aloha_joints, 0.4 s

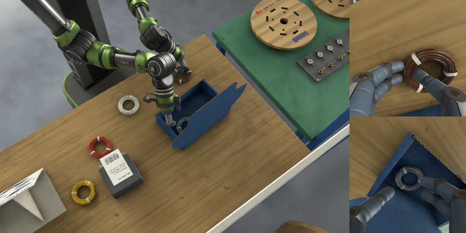R joints -23 26 87 -34 -87 -110, 653 -38 117, 17 15 -98, -66 75 0, 41, tips 0 -29 145, 12 29 146, -12 29 146. L joints -24 -3 110 -38 -90 -102, 475 119 19, 13 -8 -99, 54 84 0, 15, tips 0 17 146, 12 -14 147, -12 -15 147. Torso joints 615. Base. Camera 1024 -372 1217, -30 28 -91, 67 74 0
[-0.415, -0.055, 1.912, -0.667, -1.576, -1.772, 0.12, 0.000, 0.017, 0.146, 0.012, -0.014, 0.147, -0.012, -0.015, 0.147, -0.394, 0.452, 1.522, -0.588, -1.525, -1.927, 0.32, 0.000, -0.029, 0.145, 0.012, 0.029, 0.146, -0.012, 0.029, 0.146, 0.615, 0.000, 0.000, 0.000]

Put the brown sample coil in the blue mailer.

[-0.415, -0.055, 1.911, -0.668, -1.575, -1.771, 0.00, 0.000, 0.001, 0.139, 0.012, -0.004, 0.143, -0.012, -0.002, 0.142, -0.196, 0.327, 1.740, -0.535, -1.560, -2.091, 0.33, 0.000, -0.029, 0.145, 0.012, 0.029, 0.146, -0.012, 0.029, 0.146, 0.615, 0.000, 0.000, 0.000]
